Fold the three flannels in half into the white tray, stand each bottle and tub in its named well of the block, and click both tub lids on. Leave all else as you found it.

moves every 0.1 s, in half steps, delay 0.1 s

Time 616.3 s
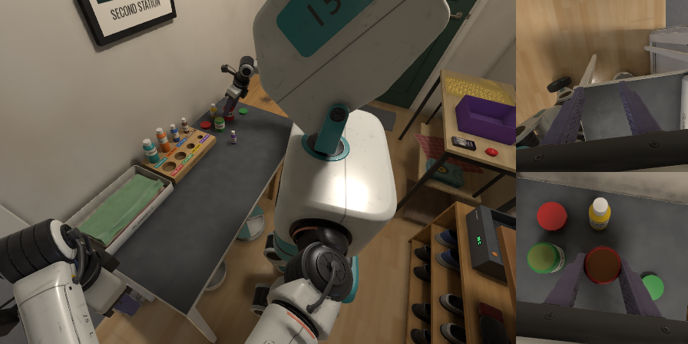C549 R473666495466593517545500589049e570602476 L437640279500600500411500545052e482593222

R492440484
R482450466
R472464450
R467480440e465482502 Le502500499
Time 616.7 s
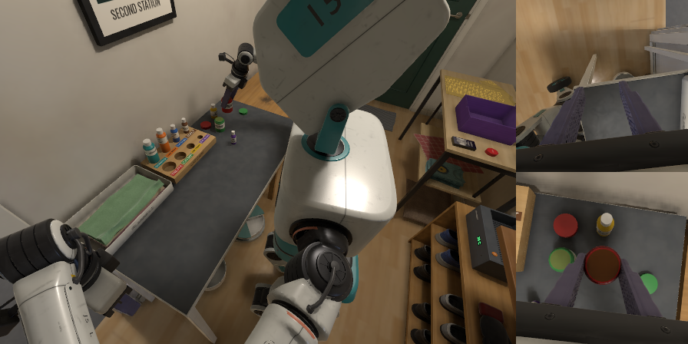C549 R471655491466593517545500589049e568600476 L437640279500600500411500545052e482593222

R465490436
R465496436
R466504438500500500500
R466504438
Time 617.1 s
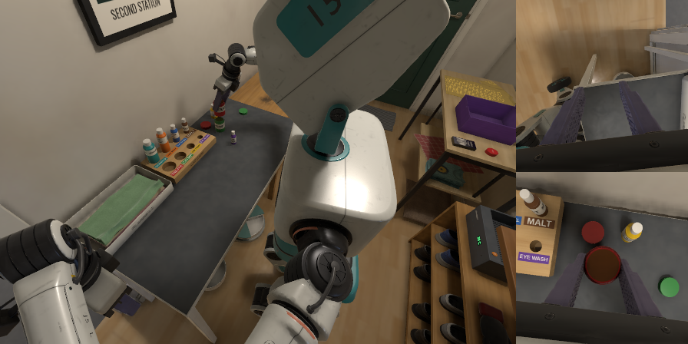C549 R462652475467593517545500589049e557596476 L437640279500600500411500545052e482593222

R467502435
R467504435e453484493
R466504438e450480490
R466504438
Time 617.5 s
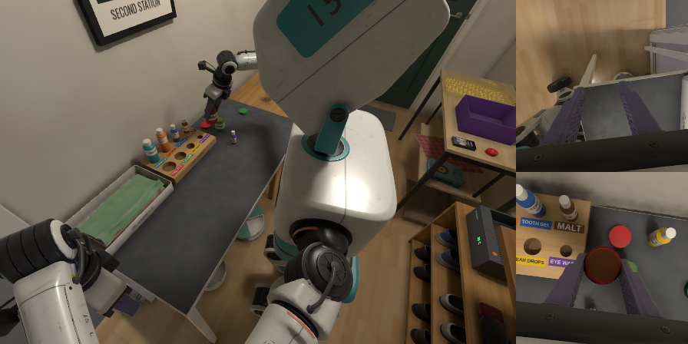C549 R454653461467593517545500589049e546593475 L437640279500600500411500545052e482593222

R468504437
R468506437
R466506438
R466506438
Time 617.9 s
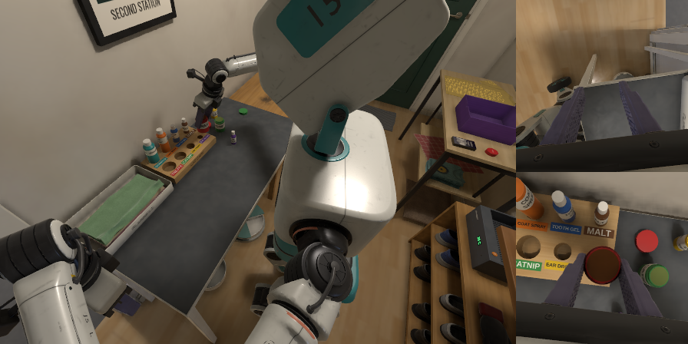C549 R447654448467593517545500589049e534591471 L437640279500600500411500545052e482593222

R466504438e444484473
R466506438
R466506438
R466508438
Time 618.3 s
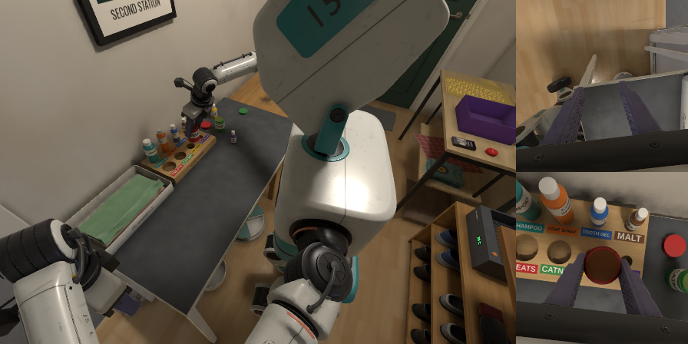C549 R439656434467593517545500589049e521588465 L437640279500600500411500545052e482593222

R466508438
R464508438
R464508438
R461510435e447496451
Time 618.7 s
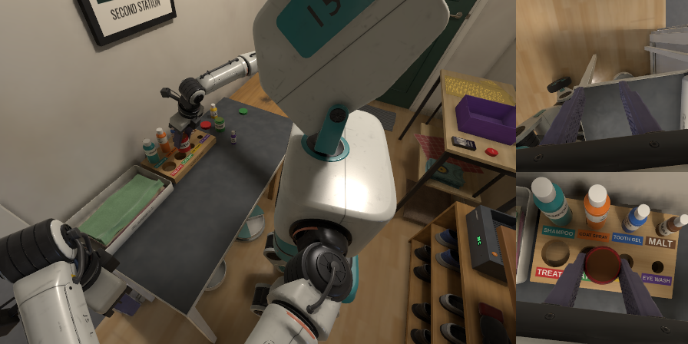C549 R432657422467593517545500589049e512588459 L437640279500600500411500545052e482593222

R456510433e447496444
R461512442
R472514455
R483518476
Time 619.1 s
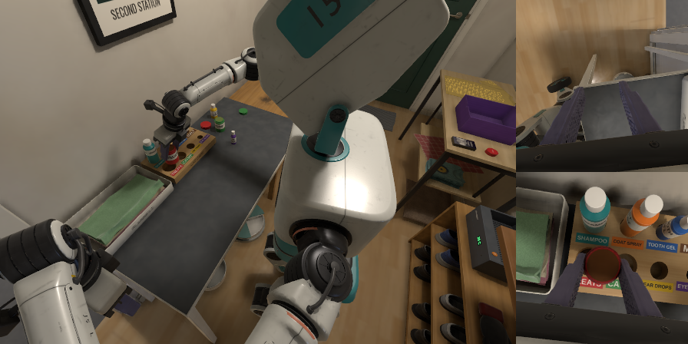C549 R423660407467593517545499589049e499589445 L437640279500600500411500545052e482593222

R496520493
R500514500
hold
hold
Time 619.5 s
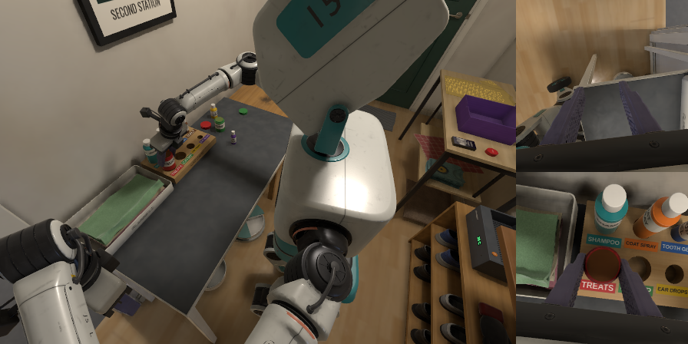C549 R421664405467593517545500589049e498591445 L437640279500600500411500545052e482593222

hold
R501500502
R501502502
R501506502
R500508500
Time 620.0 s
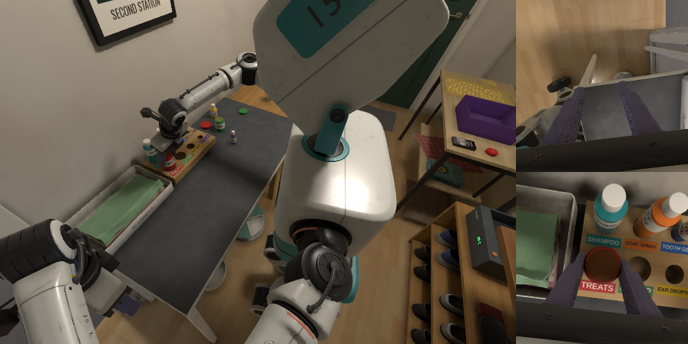C549 R421664405466593517545500589049e498591445 L437640279500600500411500545052e482593222

R500510500
R500510500
R500512500
R500512500
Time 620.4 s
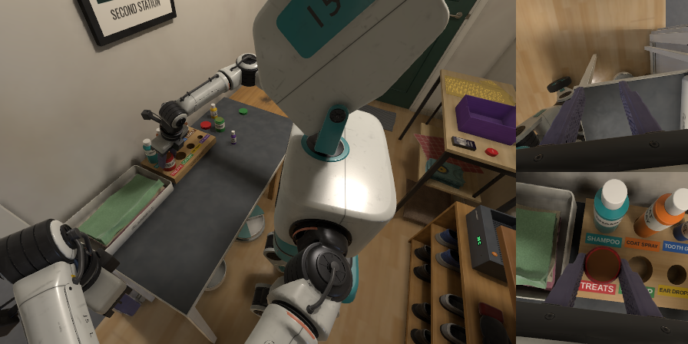C549 R421666405467593517545500589049e498592445 L437640279500600500411500545052e482593222

R500512500
R500510500
R500510500
R500508500
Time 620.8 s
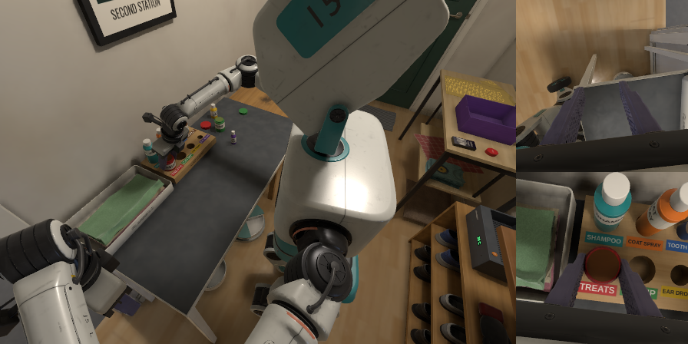C549 R421668405467593517545500589049e498593445 L437640279500600500411500545052e482593222

R500506500
R500504500
hold
hold
